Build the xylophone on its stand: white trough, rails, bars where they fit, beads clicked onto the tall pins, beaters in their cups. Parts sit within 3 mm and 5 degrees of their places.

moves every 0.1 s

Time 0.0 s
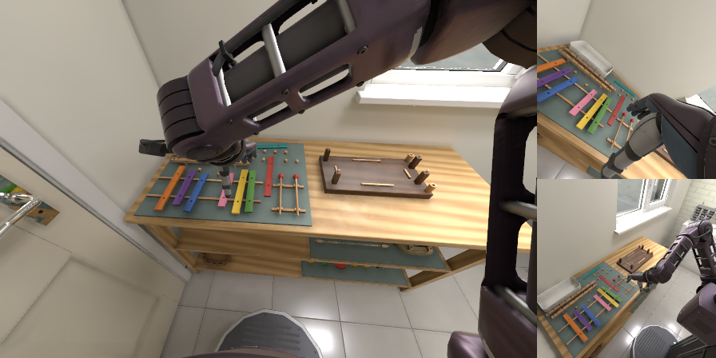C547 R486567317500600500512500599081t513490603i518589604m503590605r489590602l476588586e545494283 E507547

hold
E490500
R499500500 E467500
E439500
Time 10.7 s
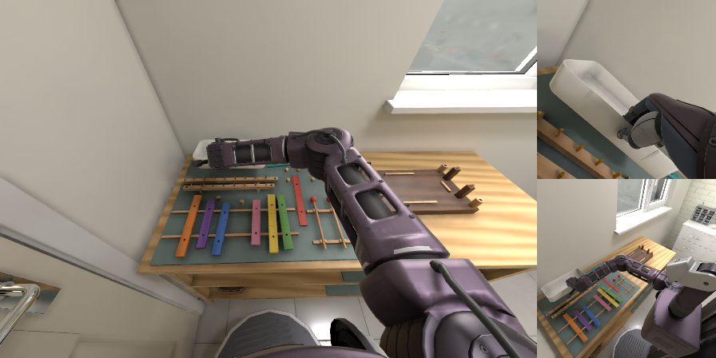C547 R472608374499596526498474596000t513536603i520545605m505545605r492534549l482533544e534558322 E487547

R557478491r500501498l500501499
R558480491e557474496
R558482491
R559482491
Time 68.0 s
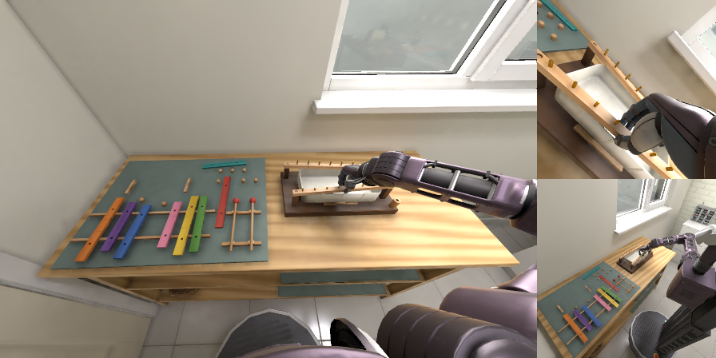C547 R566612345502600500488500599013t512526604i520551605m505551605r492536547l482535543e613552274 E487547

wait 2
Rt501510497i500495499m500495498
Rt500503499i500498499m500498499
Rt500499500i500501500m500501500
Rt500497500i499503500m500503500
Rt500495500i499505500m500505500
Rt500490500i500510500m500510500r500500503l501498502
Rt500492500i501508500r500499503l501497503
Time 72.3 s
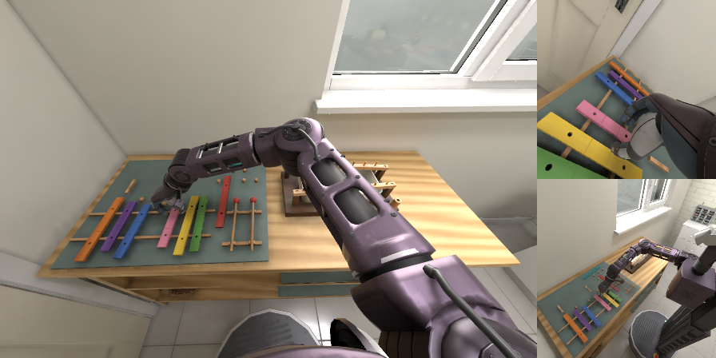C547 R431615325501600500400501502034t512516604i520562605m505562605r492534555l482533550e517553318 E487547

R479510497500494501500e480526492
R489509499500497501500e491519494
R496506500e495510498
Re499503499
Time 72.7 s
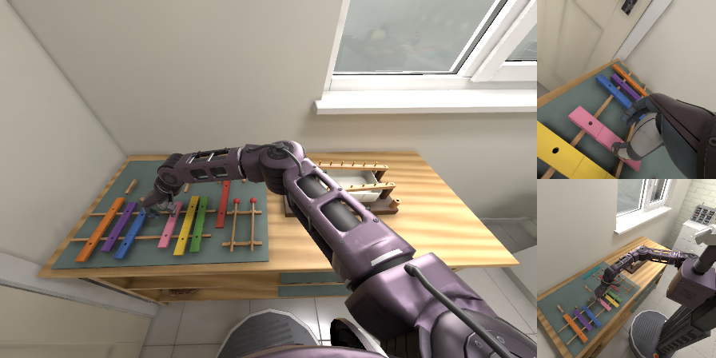C547 R424619324500600499400500496034t512516604i520562605m505562605r492534555l482533550e512561316 E487547

R500500499501500500500
hold
hold
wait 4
R501500499
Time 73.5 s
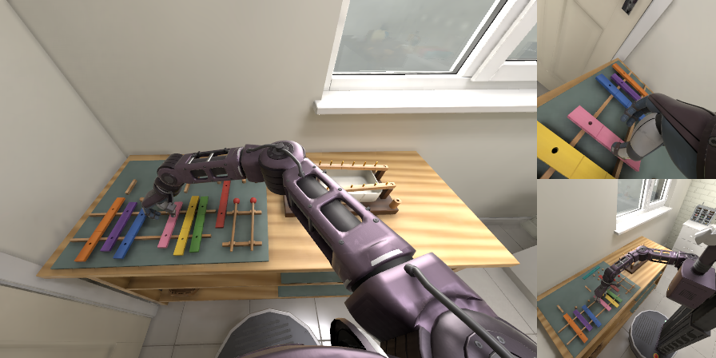C547 R425619324500600500400500496034t512516604i520562605m505562605r492534555l482533550e512561316 E487547

hold
hold
hold
R500506499e500509499
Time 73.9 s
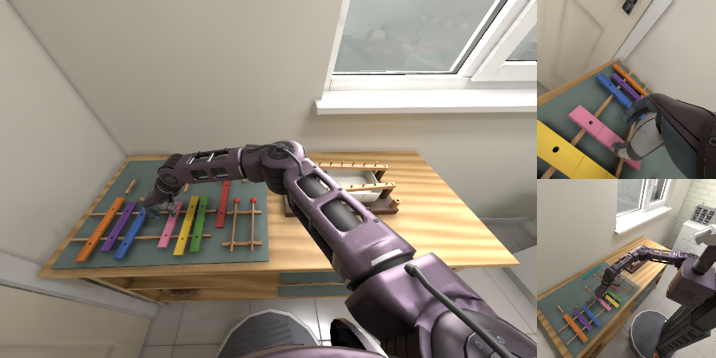C547 R425619324500600500400500496034t512516604i520562605m505562605r492534555l482533550e512561316 E487547

R500514499e501519497
R500521499e499524496
R500522499e499523495
R500518499e500520495
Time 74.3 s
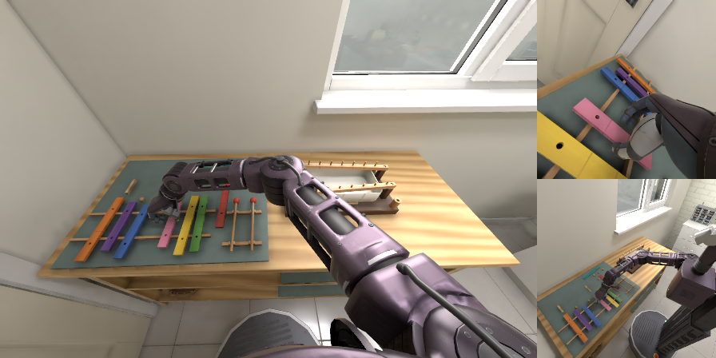C547 R425626324500600500400500496034t512516604i520562605m505562605r492534555l482533550e512569314 E487547

R500512499500500500500e499514496
R500506499e499507498
Re500504499
hold
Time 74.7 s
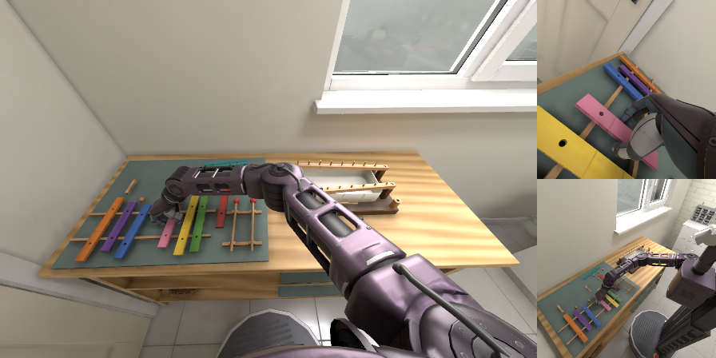C547 R425629324500600500400500496034t512516604i520562605m505562605r492534555l482533550e512573313 E487547

hold
R500500499t500505500i500495500m500495500
hold
R500501499t500505500i500495500m500495500
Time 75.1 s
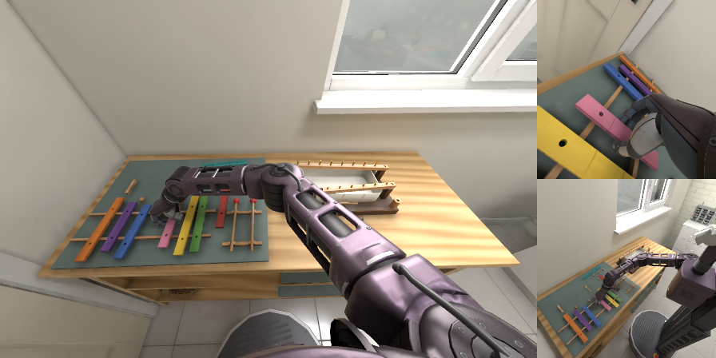C547 R425629324500600500400500496026t512520604i520558605m505558605r492534555l482533550e512573313 E487547

Rt500504500i500495500m500495500
Rt500502500i500495500m500495500
R500498499t501503499i500499499m500499499
R500492500t501509498i499497499m500498499r500500499l500500499
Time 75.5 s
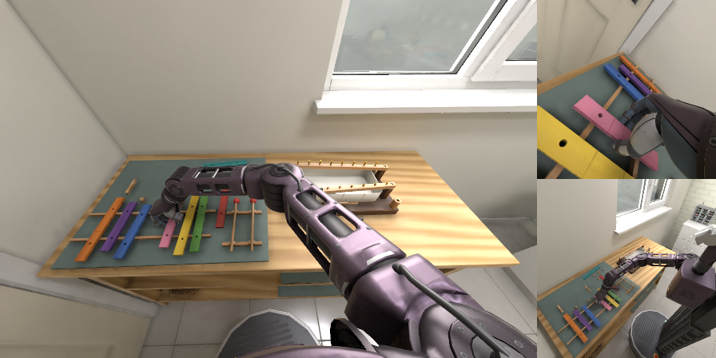C547 R425629324500600500400500496023t512520605i520556605m505556605r492534555l482533550e512573313 E487547

R501485500t502515496i499496498m500496498r500500497l501500498
R504478500i499494498m500495498
R510475502t501513497i499493499m500493498l501500498
R524473506i499492499r500500498l500500498
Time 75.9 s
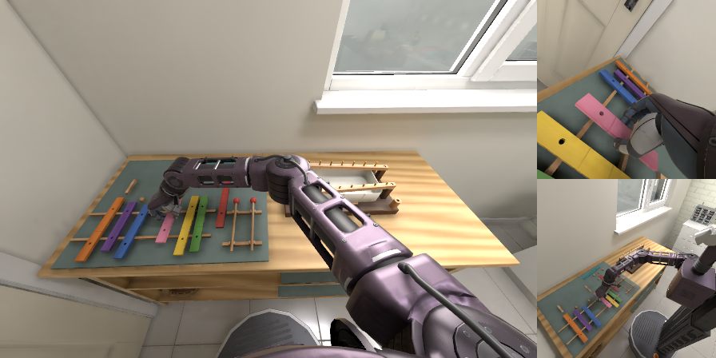C547 R427621325500600500400500496022t513522604i520556605m506556605r492534553l483533547e515569316 E487547

R538474510r500500498
R549477514r500500498l500500498e551484515
R554480515e552486512
R555482515m499494498r500500498l500501498e554488508
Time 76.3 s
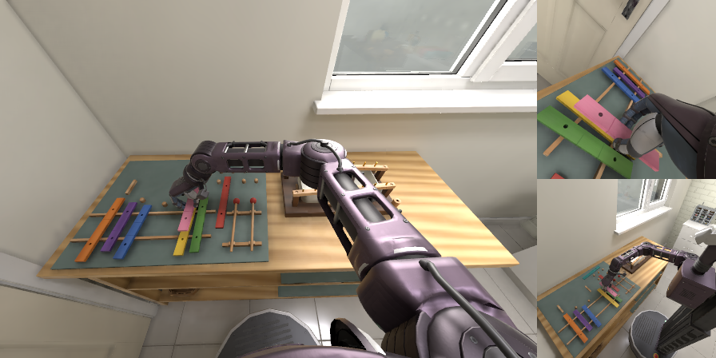C547 R446612330500600500400500496021t513522604i519556606m506556605r492534550l482533545e532563321 E487547

R556484514e553491504
R556485515
R556486515r500501498l500501499
R556487515
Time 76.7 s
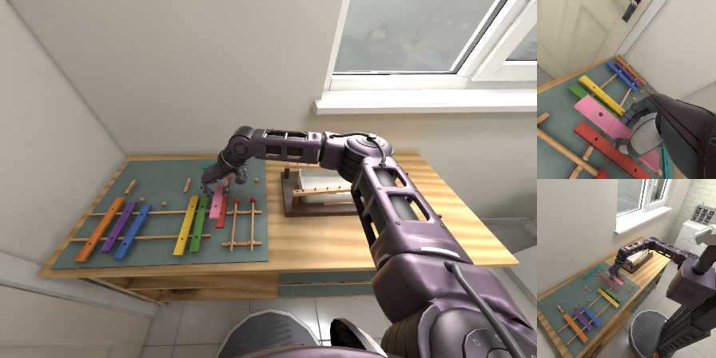C547 R468606336500600500400500496021t513522604i519556606m505556605r492534548l482534544e552560321 E487547

R555487515
R556488515e545493488
R556489515r499501499l500501499
R557490516
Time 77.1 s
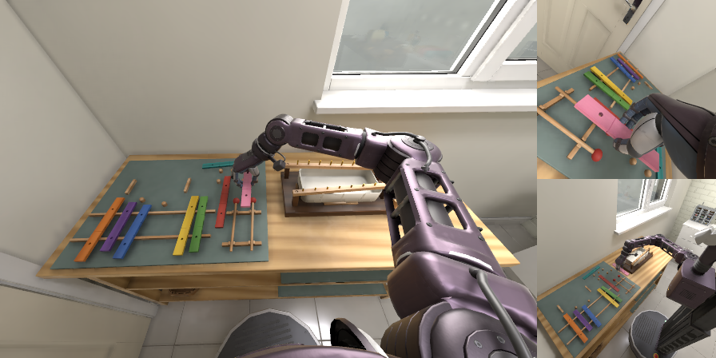C547 R490602343500600500400500496021t513522604i519556606m505556605r492535547l482535543e570558317 E487547

R556490516
R556491516
R556492515
R556493515t500513497i500493498e528494482
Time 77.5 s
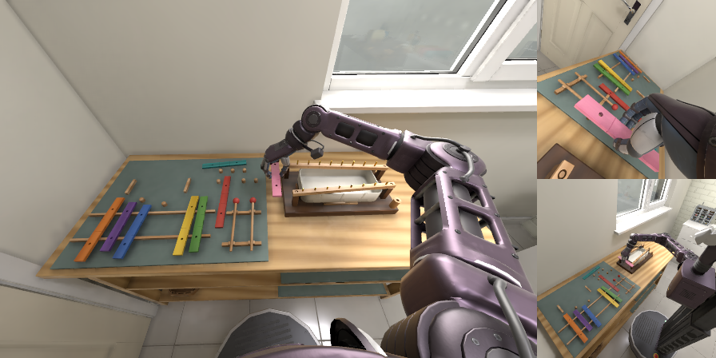C547 R512598349500600500400500496021t513522604i519556606m505556605r491536547l482535543e584558310 E487547

R556494515
R553495515
R550497514500501499500
R541500511
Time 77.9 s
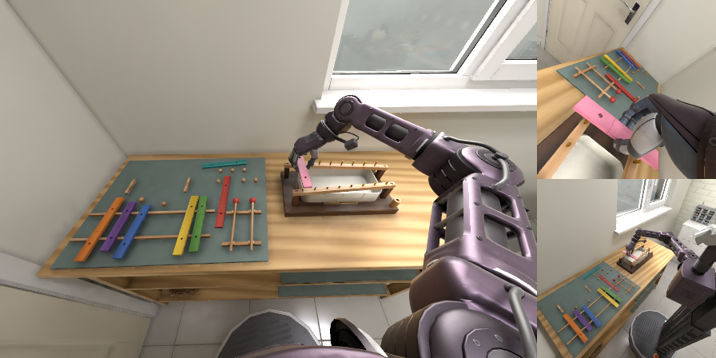C547 R533597355500600500400500497021t512522605i520555606m505556605r491536547l482535543e592557304 E487547

R532502508
R520504505
R511505503
R504503501
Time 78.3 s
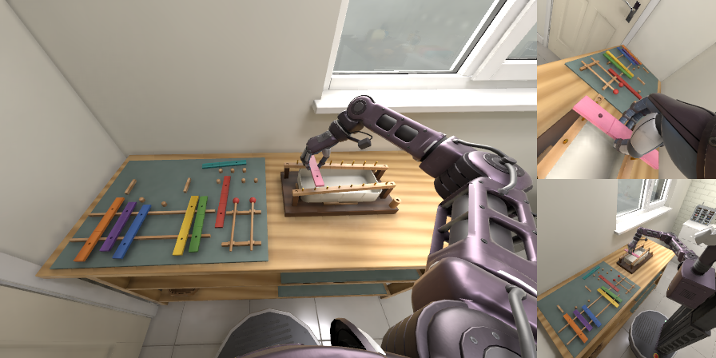C547 R541599357500600500400500497021t511522605i520555606m505556605r491536547l482535543e594557302 E487547

hold
hold
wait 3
Rt502514496i499494498
R498499499
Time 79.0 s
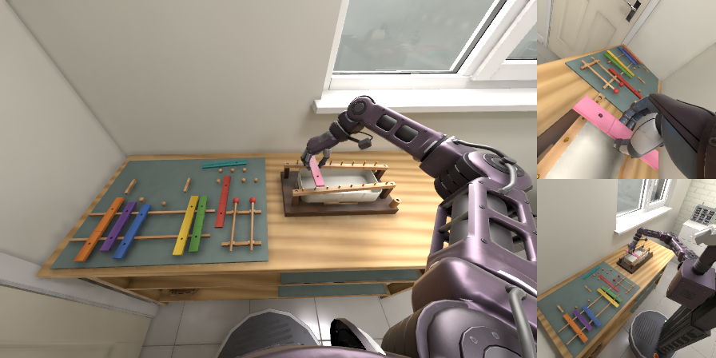C547 R541599358500600500400500497021t512522604i520555605m505556605r491536547l482535543e594557302 E487547

hold
hold
hold
hold
B499494500
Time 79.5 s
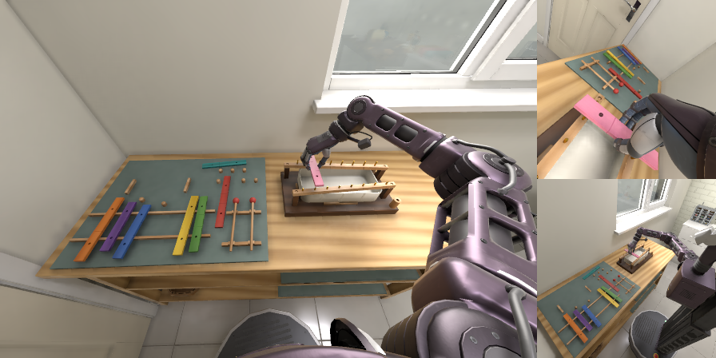C547 R540599358500600500400500497021t512522604i520556605m505556605r491536547l482535543e594557303 E487547

B497484500
B494472500
R504500499500500501500 B492462500
B491452500
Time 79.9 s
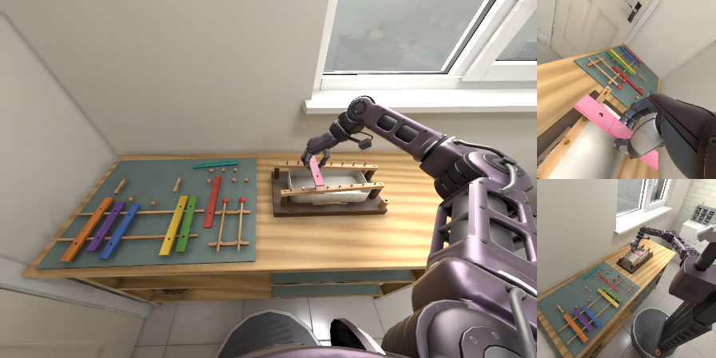C547 R541598358500600500400500497021t512522604i520556605m505556605r491536547l482535543e592557302 E487547

B490446500
B489442500
B488440500
B488441500
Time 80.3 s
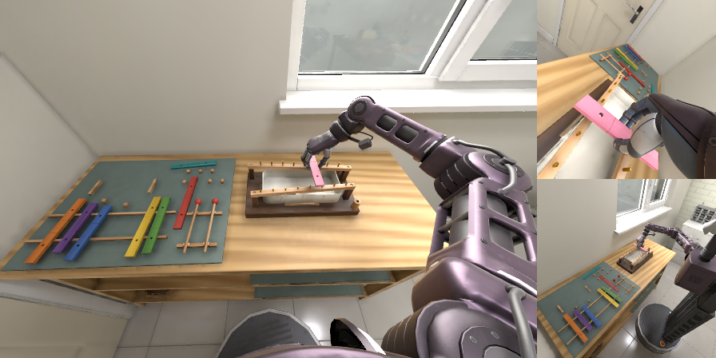C547 R541599358500600500400500497021t512522604i520556605m505556605r491536547l482535543e590557302 E487547

B489445500
B490451500
B492459500
B494469500
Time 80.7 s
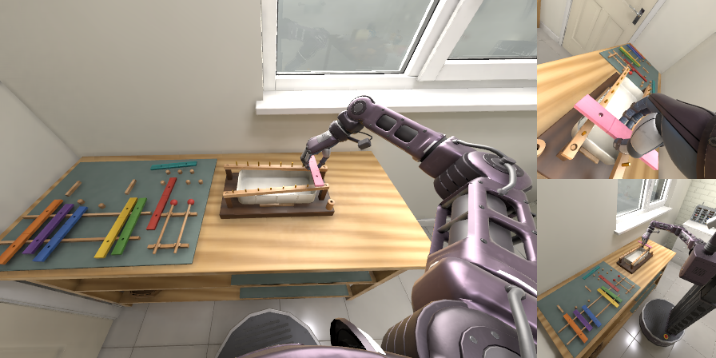C547 R540599357500600500400500497021t512522604i520556605m505556605r491536547l482535543e591557302 E487547

R497499499 B497480500
hold
hold
hold
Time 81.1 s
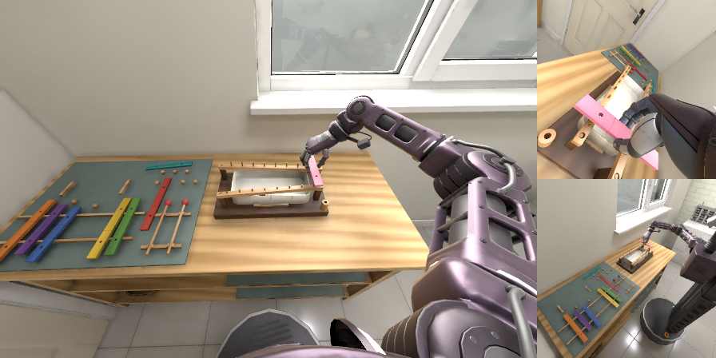C547 R540598357500600500400500497021t512522604i520556605m505556605r491536547l482535543e594557302 E487547

hold
hold
hold
hold
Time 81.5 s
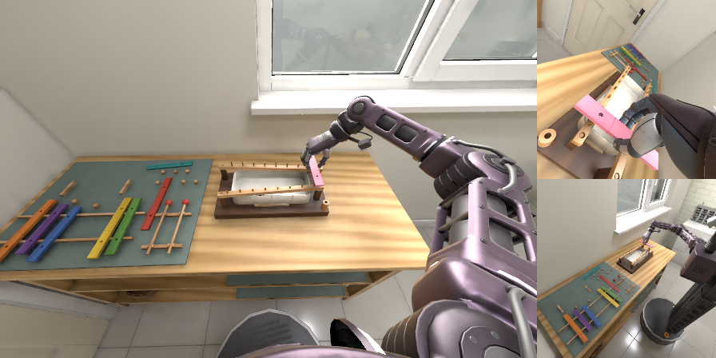C547 R540599357500600500400500497021t512522604i520556605m505556605r491536547l482535543e593557302 E487547

hold
hold
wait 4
R500503499502501500500
R500508498505501500500
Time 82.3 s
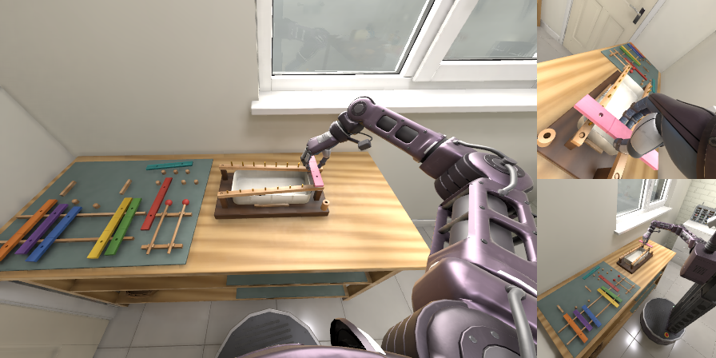C547 R541599358500600501400500498021t512522604i520556605m505556605r491536547l482535543e594558302 E487547

R500512497507501499500
R500512497507501499500
R500511498505501499500t503513497i499493498
R499510499
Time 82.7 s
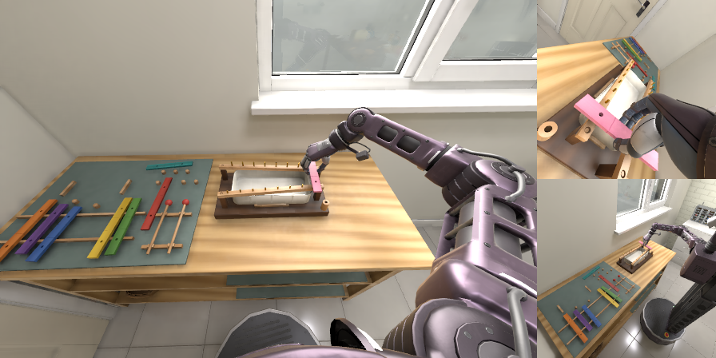C547 R541604357501600509400501499021t513522604i520556605m505556605r491536547l482535543e597559299 E487547

hold
R499502499
hold
Rt500513497
